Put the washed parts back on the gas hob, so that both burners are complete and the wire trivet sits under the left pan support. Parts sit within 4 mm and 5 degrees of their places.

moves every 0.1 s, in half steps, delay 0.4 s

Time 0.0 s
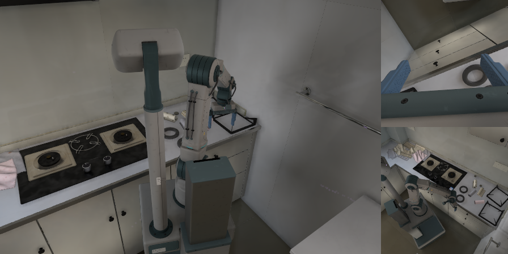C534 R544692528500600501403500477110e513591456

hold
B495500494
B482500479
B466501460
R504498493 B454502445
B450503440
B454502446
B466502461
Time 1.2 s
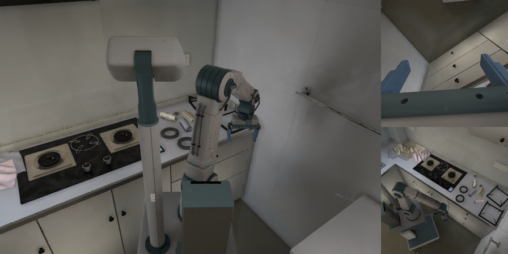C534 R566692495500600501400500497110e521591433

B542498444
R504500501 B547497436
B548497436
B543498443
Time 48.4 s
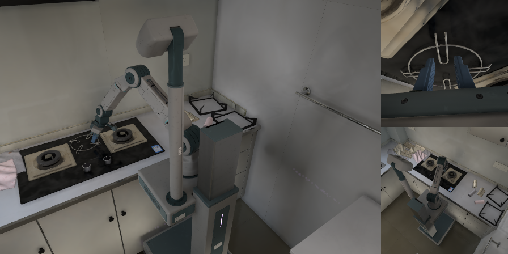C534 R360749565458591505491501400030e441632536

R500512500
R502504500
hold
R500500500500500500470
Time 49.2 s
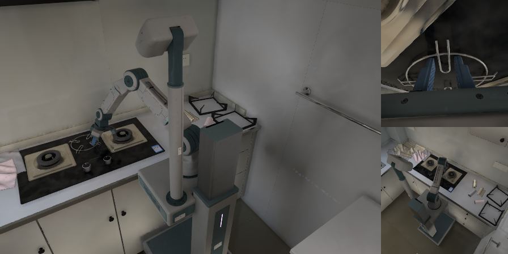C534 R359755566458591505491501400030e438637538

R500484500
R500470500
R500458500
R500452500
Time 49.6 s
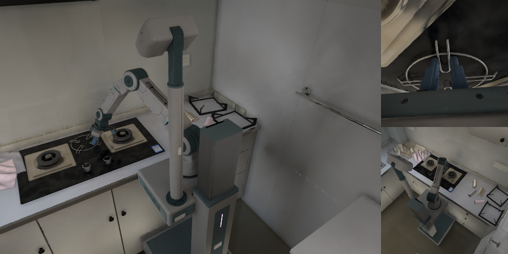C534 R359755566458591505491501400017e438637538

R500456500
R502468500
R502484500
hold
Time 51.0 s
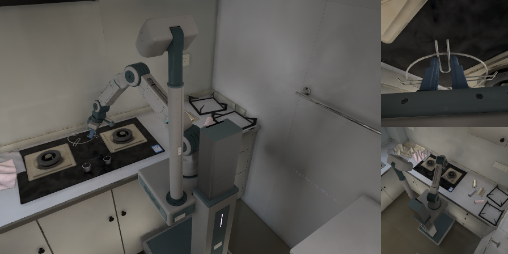C534 R358741565458591505490501400017e441628532

R437500422502506500500
R438500420502506500500
R440502421
R442506427500504502500
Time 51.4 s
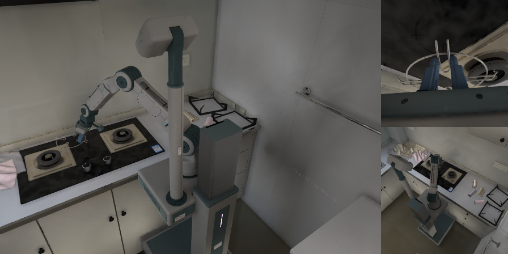C534 R345739548458590506487500401017e433629519

R450514438500506502500
R466522456
R483528479
R495520495
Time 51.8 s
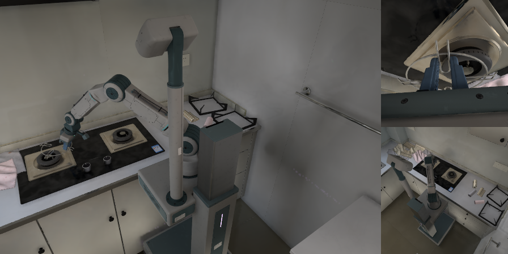C534 R331739531458590508483501401017e425634505

hold
R502498500
hold
hold
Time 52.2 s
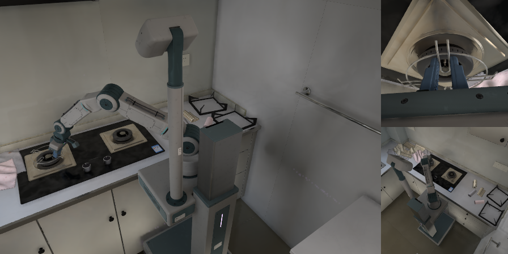C534 R324744521458590509480501402017e419641497

hold
R500506500
R500514502499500498500e493512494
R500516502e493514494
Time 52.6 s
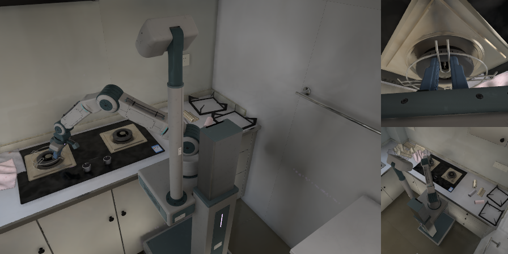C534 R324744521457590509480501402017e419641497

R500512500e494510499
Re498504500
R500502500
hold
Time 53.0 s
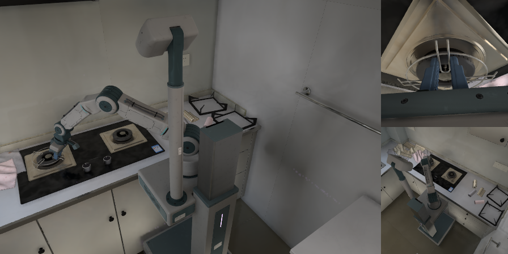C534 R324746522458591508480500402017e418642497

hold
R502500500500500500510
R500500500500500500509
hold
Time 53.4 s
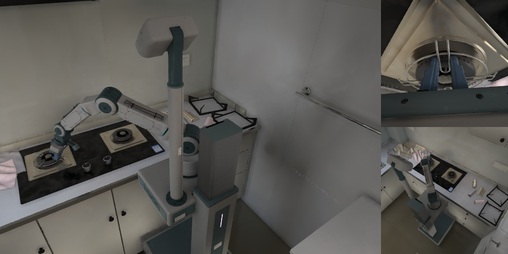C534 R323748522458591508481500402017e418644496

hold
R502498500
hold
hold
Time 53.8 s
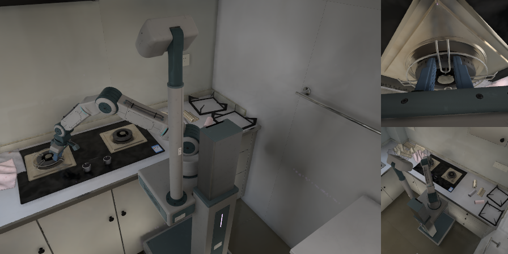C534 R323748522458591508481500402026e418644496

hold
R506478501500502500500
R515458508500504500540
R545456524499508498540
R576470542498514493540
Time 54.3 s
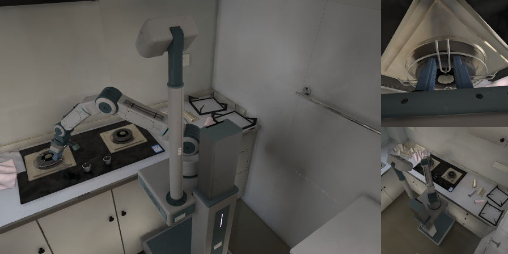C534 R324748522458591508481500402026e418644496

R594484553496518493540
R600494554496520493533
R602500555496520493500
R600500554496520493500
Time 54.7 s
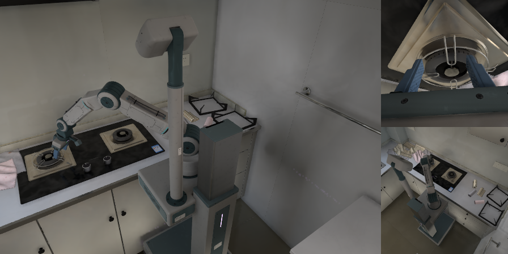C534 R330741525460591510476500403077e421637496

R600500554496520491500
R602502555498520491500
R602502555498520493500
R600502554496520493500
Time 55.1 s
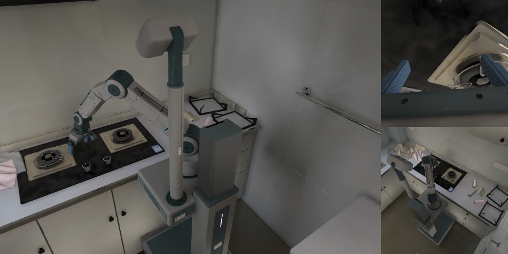C534 R351739537466593512462498407110e430626501

R600502554496520491500
R600502554496520491500
R600500554498520493500
R599500556497520495500
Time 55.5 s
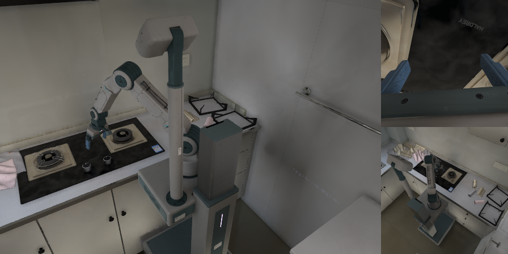C534 R373740549473595515449499414110e437619507

R600502554498518493500
R600502554498518493500
R600502554499520496500
R600500554499520496500
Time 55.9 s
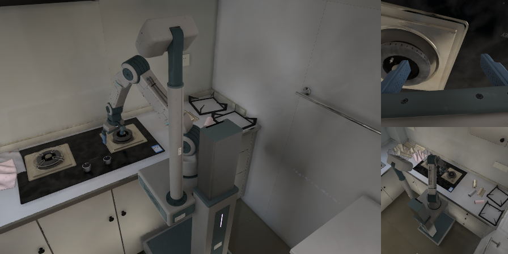C534 R394740561480597516436500423110e445614513

R598500554499520496500
R598500554499520496500
R598502554501520496500
R599502556501520496500e528498528
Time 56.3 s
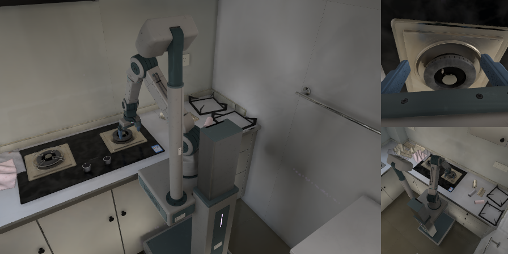C534 R416740572486598517426501433110e453611520

R599500556501520496500
R598500554502520499500
R598502554502520499500
R599502556502520499500
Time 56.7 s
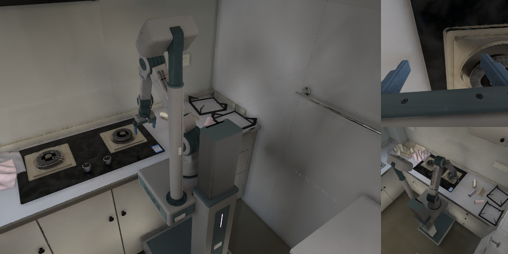C534 R437740584491598518417503444110e461610527

R597502556502520499500
R597500556502520499500
R597500556503518497500
R599500556505518497500
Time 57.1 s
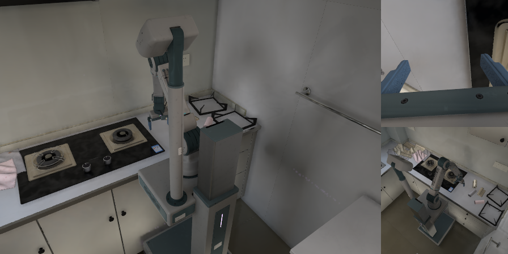C534 R458741596495598520410505457110e469610534

R599500556504520499500
R599500556504520499500
R597502556504520499500
R597500556506520500500
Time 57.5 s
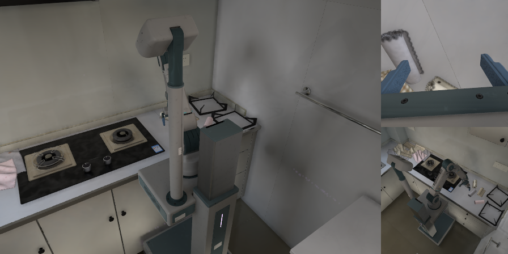C534 R479741608500597523405507470110e477611542

R597500556506520500500
R599500556506520500500
R597500556506520500500e537528534
R599500556506518500500e537530534
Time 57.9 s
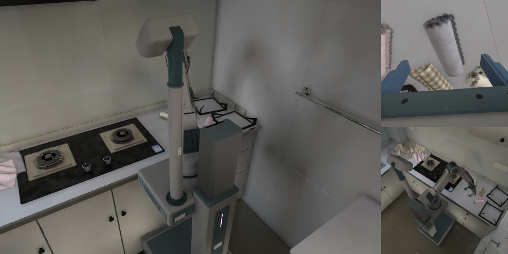C534 R501741620504597525401508485110e486615550

R599500556506518500500e539534533
R598502554506520501500
R596500553506520501500
R590500550506518500500
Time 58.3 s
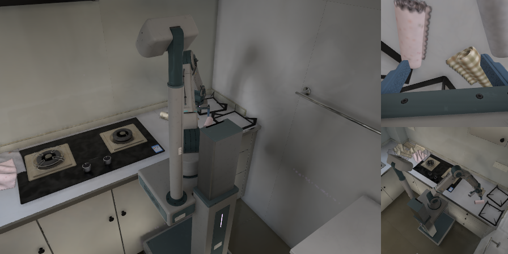C534 R522741632508595529400508500110e495620557

R569500538504514499500
R547500526504510499500
R523498514
hold
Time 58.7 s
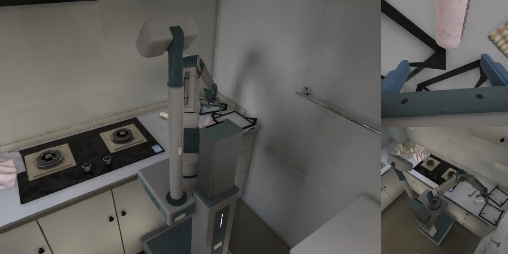C534 R543741644511594531401507514110e504628564

hold
hold
R500500500
R500502500
